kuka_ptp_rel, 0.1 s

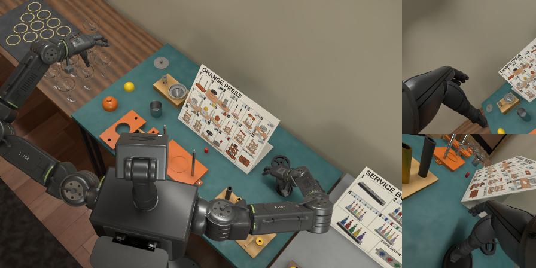R joints 73 74 -115 82 144 -31 -86, 449 -412 60, 0 1 -100, 61 79 0, 81, tips 13 -11 103, 20 89 104, 5 90 105, -9 34 56, -18 33 50. L joints 123 76 -101 97 116 -50 -16, 557 313 519, 34 -24 -91, -74 52 -42, 81, tips 13 10 103, 18 -89 104, 3 -90 105, -11 -90 102, -24 -88 86. Torso joints 800. Base. Camera -341 -201 1622, 52 7 -85, 21 -98 5

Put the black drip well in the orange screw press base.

R: PTP_REL {A1 -0.80, A2 -0.10, A3 0.94, A4 -1.82, A5 1.07, A6 -1.44, A7 -1.50}
